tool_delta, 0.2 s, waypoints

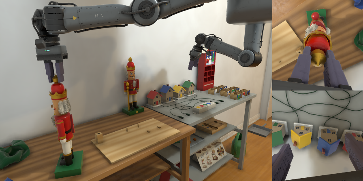R 413 212 1365, -16 96 23, -59 9 -80, 94. L -309 129 682, 0 100 0, -99 0 11, 26. Base. Camera 520, -1 27 96, 100 5 0

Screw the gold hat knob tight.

R500500500 L500500500501500553496 B500500500
